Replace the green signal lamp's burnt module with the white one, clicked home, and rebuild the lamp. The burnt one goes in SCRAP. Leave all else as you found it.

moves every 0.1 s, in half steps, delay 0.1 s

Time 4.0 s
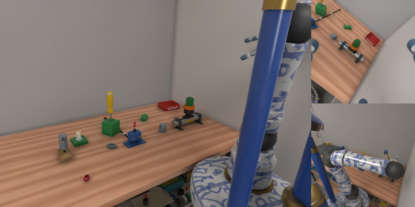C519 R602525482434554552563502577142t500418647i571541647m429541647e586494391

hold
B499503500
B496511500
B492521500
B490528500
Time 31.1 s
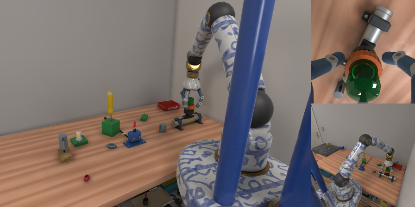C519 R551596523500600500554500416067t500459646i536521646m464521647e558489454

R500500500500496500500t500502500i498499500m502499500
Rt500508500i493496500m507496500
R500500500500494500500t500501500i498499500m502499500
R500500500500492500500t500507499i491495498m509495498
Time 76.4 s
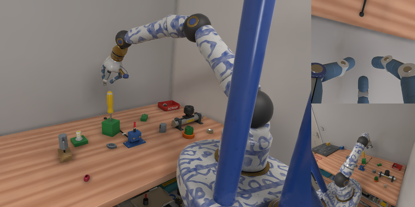C519 R443567517460584538413479456031t500477646i521512647m480512647e539499455

R457500400485488483500e457516484
R461500398483488479500
R465500398481488475500
R469504398481488473500
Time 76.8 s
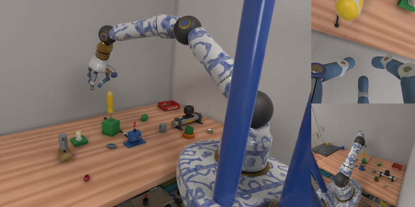C519 R434567495469592525415484450031t500477646i521512647m480512647e529502451

R473512399480488471500
R480536415481490473500
R482564429483490477500
R487588449487494485500
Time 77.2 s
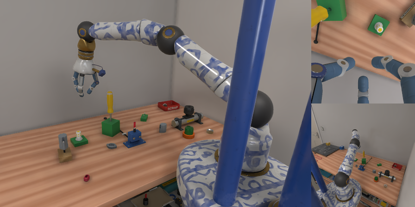C519 R428570474486599510417494445031t500477646i521512647m480512647e515511444

R492598466493496490500
R497594482496498494500
R497582490
R500560496
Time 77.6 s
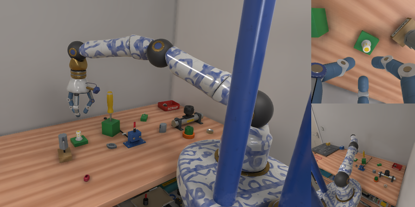C519 R427590466495600503418498442031t500477646i521512647m480512647e508521443

R502540498500500500500
R500520500
R500506500
hold
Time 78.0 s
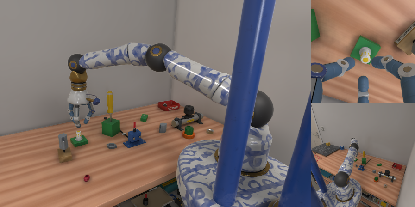C519 R427600465496600503419498442031t500477646i521512647m480512647e508525444

hold
hold
hold
R500500500500494500500t500494501i504503500m495503500
R498502500500488500500t500493501i505503500m494503500
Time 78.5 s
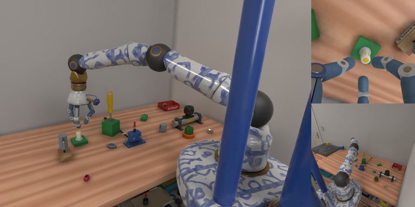C519 R427600465496600503419498442031t500477646i521512647m480512647e508524444

R498504500500482500500t500494500
R498506498500478500500
R498506498500472502500
R496508498500468502500
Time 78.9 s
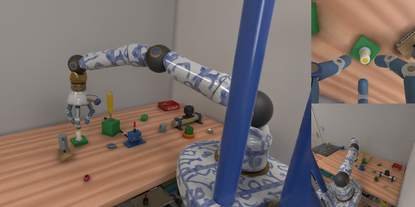C519 R426601465495600502426498433043t500470647i525515647m474515647e508525444

R498508498500466502500
R498508498500466500500
R498506500500468500500
R496506498500474502500
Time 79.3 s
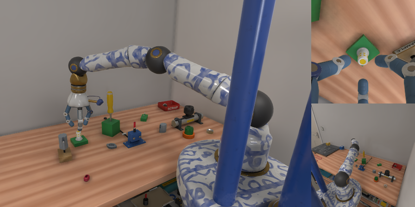C519 R426602465494600500445497416044t500470647i526515647m474515647e508527445

R498512498500482502500
R500520500500486502500e501512510
R500532500e501518510
R500540500e496522508
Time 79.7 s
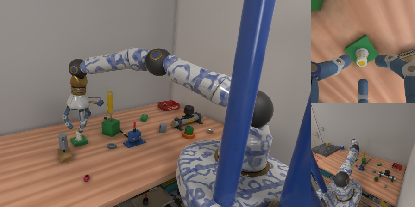C519 R425605464493600499459496409044t500470647i526515647m474515647e508529446

R500540500
R498532500
R500518500
hold
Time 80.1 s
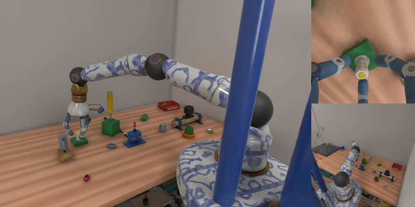C519 R425613464493600499460496409044t500470647i526515647m474515647e507533447

hold
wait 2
R500498500502498500500t500503500i497498500m503498500
R498498500502496500500t500505500i495497500m505497500
R498498502500496500500t500505500i495497500m505497500
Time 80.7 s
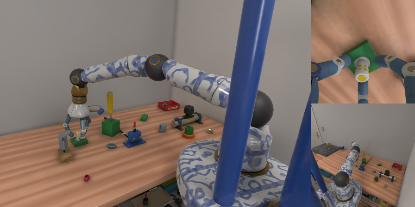C519 R425614464493600500460497408043t500470647i525515647m474515647e507533447

R498498502t500505500i495497499m505497499
Rt500505500i495497499m505497499
Rt500505500i495497500m505497500
Rt500505500i496498500m504498500
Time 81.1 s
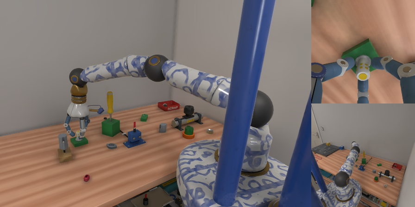C519 R425614465493600499462497408029t500477647i519511646m481511647e507534447

Rt500505500i496498500m504498500
Rt500505500i496497500m505497500
Rt500505500i496497500
Rt500505498i493496497m507496497
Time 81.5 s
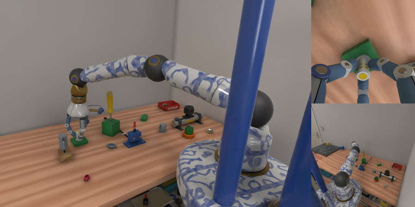C519 R425614465493600499461497408019t500483647i515509647m485509647e507534447

Rt500517490i479488485m521488485
Rt500527482i467481472m533481472
R500496500t500530479i465480467m536479467
R500488500i465480469m535479469
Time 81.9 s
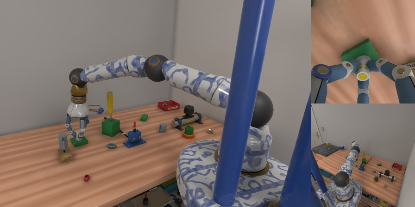C519 R425614465493600499461497408014t500485646i513507646m487508646e507534447

R500476500
R502464500t500528481m535479468
R502452500
R502432500
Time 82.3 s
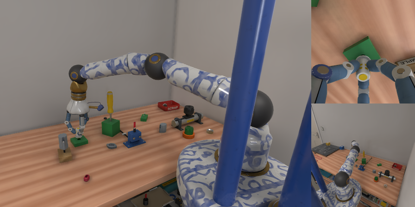C519 R425609465493600499461497408013t500485645i512507645m487508646e507532447

R502412500
R504398502502502500500
R508392504502502502500
R512390507502504502500
